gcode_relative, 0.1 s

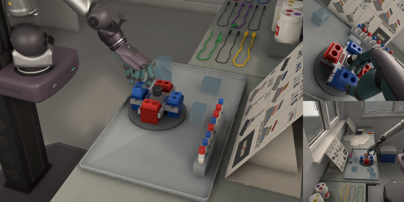R 464 -12 111, 1 0 -100, 100 -1 1, 30, tips 14 23 124, 23 69 125, 5 69 124, -10 42 58, -22 41 52. Base. Camera 882 -968 778, -30 76 -58, 93 36 -1

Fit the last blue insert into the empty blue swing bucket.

G91 G1 X0.0 Y0.0 Z0.0 A0.0 B0.0 C0.0 S31.2
M100 (ring) 0.1 -1.2 3.1
M100 (little) 0.1 -1.0 0.5
